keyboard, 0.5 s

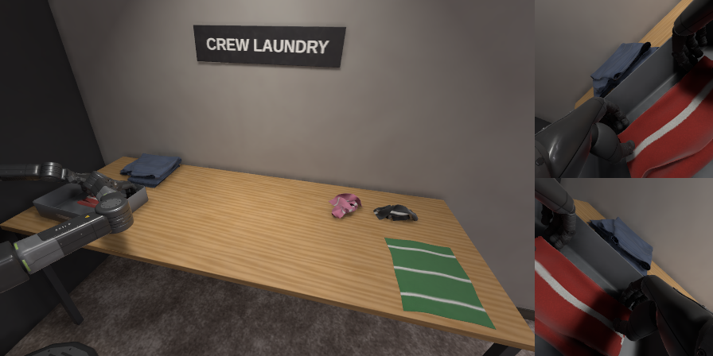R -686 706 996, 3 99 15, 16 -15 98, 28, tips 15 26 125, 21 68 125, 4 69 125, -12 69 122, -28 71 109. L -869 706 1053, 7 99 13, -43 15 -89, 28, tips 15 -25 124, 21 -68 125, 4 -68 125, -12 -68 122, -28 -71 109. Base. Camera 733, 1 50 87, 100 -2 0

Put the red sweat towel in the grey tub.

R> a1 r45 s3 i1 z8 thumb 0 -3 0 index 0 3 0 middle 0 3 0 ring 0 3 0 little 1 2 0 L> a1 r45 s3 i1 z10 thumb 0 2 0 index 0 -3 0 middle 0 -5 0 ring 0 -3 0 little 0 -3 0
